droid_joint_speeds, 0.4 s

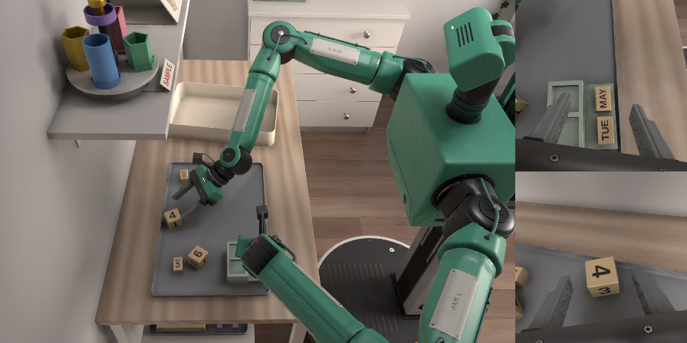R joints 100 19 -122 94 -150 40 95, 739 1 73, 75 31 -58, 39 -92 0, 66. L joints 99 58 -107 113 -62 51 -60, 526 167 119, -1 -61 -79, -98 17 -12, 66. Torso joints 562. Base. Camera 583 751 1060, -5 -66 -75, -100 4 4

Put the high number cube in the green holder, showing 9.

[-0.02, 0.00, 0.00, -0.01, -0.03, 0.00, 0.01, 0.40, -0.02, -0.13, 0.04, -0.09, -0.21, 0.15, -0.51, 0.40, 0.012, 0.000, 0.000, 0.000]
